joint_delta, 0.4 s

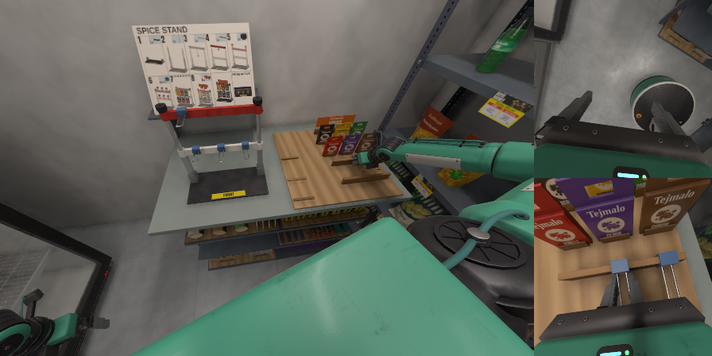R joints 66 94 -96 97 66 -31 36, 487 -686 895, 51 -16 -85, -29 -96 0, 19. L joints 64 86 -105 124 63 -59 46, 344 438 823, 0 0 -100, 0 -100 0, 110. Torso joints 698. Base. Head -26 49. Camera 124 -35 1487, 59 -28 -75, -43 -90 0

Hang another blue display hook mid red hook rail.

R549537527539541430455481 B500500500 E501500
